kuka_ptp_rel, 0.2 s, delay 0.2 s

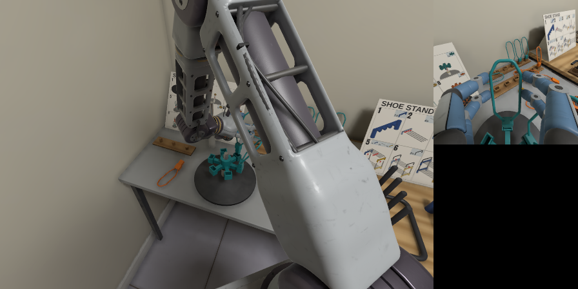R joints -10 45 118 89 -65 72, 786 -136 221, 29 -87 -41, -95 -31 -1, 54, tips 18 -35 147, 18 35 146, -18 36 147, -18 -35 146. Torso joints 483. Base. Head -19 44. Camera 252 164 698, 68 -23 -69, -32 -95 0

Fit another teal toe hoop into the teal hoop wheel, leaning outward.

PTP_REL {A1 0.20, A2 0.60, A3 -0.34, A4 -0.30, A5 0.06, A6 0.28}
GRIP(39.1)
